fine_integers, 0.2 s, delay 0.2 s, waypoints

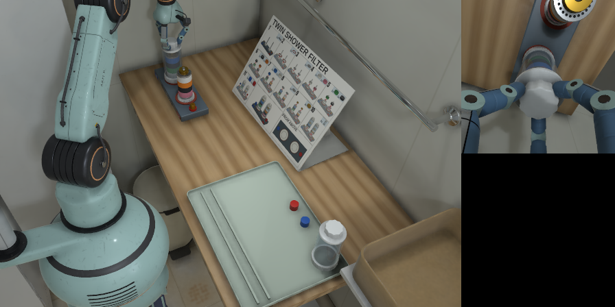R 489 -339 1035, 0 0 -100, 5 100 0, 35, tips 0 -25 147, 23 13 146, -22 13 146. Base. Camera -811 -107 1950, 63 -22 -75, -32 -95 1
48867,-33910,103514,783,31368,8,3513,0,-2465,14651,2296,1306,14643,-2192,1330,14624,0,0,0

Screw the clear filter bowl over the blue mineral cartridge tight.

48908,-33889,103547,13991,28091,46,2051,0,-950,14018,346,198,13702,-319,241,13690,53,2,0
